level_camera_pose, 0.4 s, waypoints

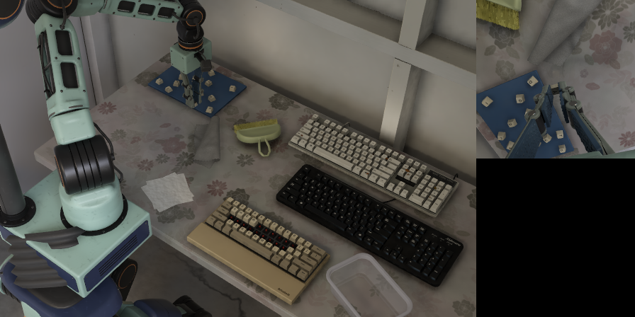R -119 1255 1477, 0 100 0, -70 0 -72, 13. Base. Camera 1332, 0 71 70, 100 0 0
R470814619500600500430500428013 B500500500

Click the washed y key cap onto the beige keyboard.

R485814587500600500433499425000
